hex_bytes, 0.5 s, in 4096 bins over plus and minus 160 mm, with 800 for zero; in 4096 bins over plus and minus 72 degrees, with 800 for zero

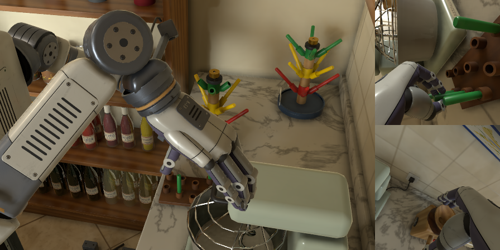R 21 414 393, 0 100 0, 93 0 -36, 96, tips 15 -12 123, 21 106 124, 4 106 125, -13 107 122, -28 104 102. L 98 876 869, 64 77 7, -11 0 99, 8, tips 15 -34 124, 24 -57 125, 7 -57 125, -10 -40 65, -21 -39 59. Base. Camera 969, -1 63 78, 100 1 0

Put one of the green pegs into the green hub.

80080080080080080000080080080080080080080080080080080080080080080063186757D8087D87FAFFF7FF81480C80080D7FA7F68007FD8028027CC8097FF7E2800800800
